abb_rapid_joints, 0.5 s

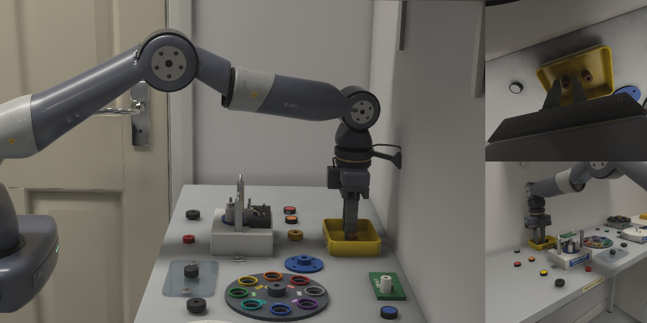R joints -6 71 29 0 81 9, 716 71 876, -1 0 -100, -4 -100 0, 23. Torso joints 483. Camera 499 -1178 1340, 2 96 -26, 100 -1 1
MoveAbsJ [-6.2,70.8,28.8,0.0,80.8,8.5], vmax, fine, tool0;
g_MoveTo 22.9;
Set_torso [483.0];

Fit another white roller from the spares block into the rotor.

MoveAbsJ [-5.2,66.9,28.5,-0.2,83.5,7.5], vmax, fine, tool0;
